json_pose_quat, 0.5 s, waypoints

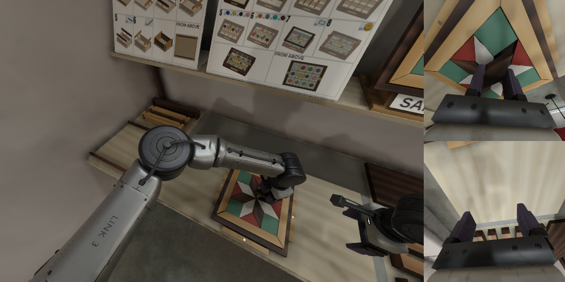R 326 -401 134, 0 0 -100, 94 -34 0, 80. L 439 -188 87, -1 0 -100, -94 -35 0, 37. Base. Head 5 51. Camera 235 6 616, 63 5 -78, 9 -100 0
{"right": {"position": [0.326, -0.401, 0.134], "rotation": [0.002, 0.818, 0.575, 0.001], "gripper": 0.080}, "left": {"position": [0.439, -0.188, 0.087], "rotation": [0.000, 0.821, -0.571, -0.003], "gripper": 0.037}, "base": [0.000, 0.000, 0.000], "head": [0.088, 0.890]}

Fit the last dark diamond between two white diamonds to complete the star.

{"right": {"position": [0.319, -0.412, 0.122]}, "left": {"position": [0.427, -0.205, 0.075], "rotation": [0.001, 0.842, -0.540, -0.001], "gripper": 0.028}}
